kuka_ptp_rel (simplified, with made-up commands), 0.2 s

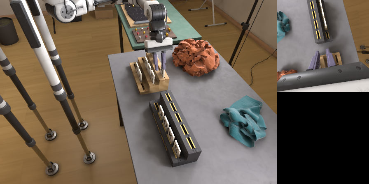R joints -23 88 85 117 89 70 2, 584 -345 182, -5 -43 -90, -99 11 0, 22. Torso joints 637. Base. Camera 270 -933 710, 24 65 -72, 94 -34 0

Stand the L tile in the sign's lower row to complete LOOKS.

PTP_REL {A1 -6.22, A2 -0.58, A3 -1.40, A4 1.45, A5 -2.52, A6 1.94, A7 4.83}
SET_torso({t1 1.4})
